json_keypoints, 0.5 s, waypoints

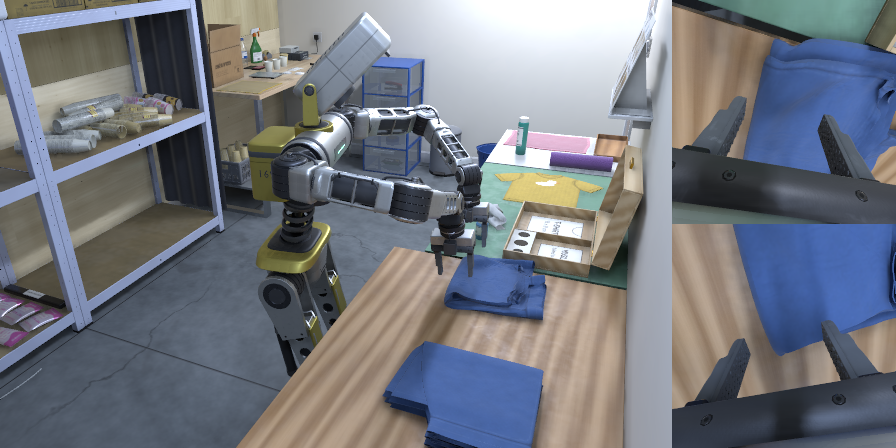R 433 -16 93, 12 6 -99, 99 -13 11, 72. L 462 166 91, 10 -10 -99, 99 -11 11, 72. Base. Camera 490 -1391 893, -25 87 -44, 96 26 -3
{"right": {"points": [418.4, -23.6, 211.5, 387.8, -10.6, 87.4, 478.2, -22.1, 97.8]}, "left": {"points": [450.3, 178.1, 209.8, 507.4, 160.8, 96.0, 416.6, 170.8, 86.1]}, "base": [0.0, 0.0, 0.000]}

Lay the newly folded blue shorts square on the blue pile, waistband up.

{"right": {"points": [419.6, -22.6, 142.7, 389.1, -9.8, 18.6, 479.5, -21.3, 29.1]}, "left": {"points": [452.6, 176.6, 141.4, 509.1, 160.0, 27.2, 418.3, 170.0, 17.7]}, "base": [0.0, 0.1, 0.000]}
